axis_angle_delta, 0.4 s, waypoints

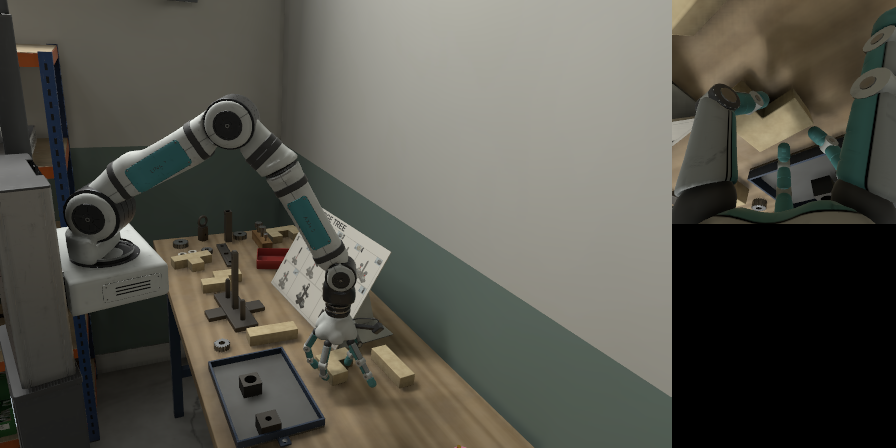R 482 -320 34, 0 1 -100, -99 10 1, 67, tips 0 -42 146, 113 -37 129, 24 33 146, -24 33 146, -113 -37 129. Base. Camera -177 -1129 797, 58 73 -35, 80 -60 7

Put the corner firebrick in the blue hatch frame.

position: 0.0 0.0 -0.2; rotation: -0.59 -0.81 0.00 0.2; gripper: 6.4; thumb: 0.0 0.2 0.0; index: 0.0 0.1 0.0; middle: -0.1 -0.2 0.0; ring: 0.1 -0.2 0.0; little: 0.0 0.1 0.0
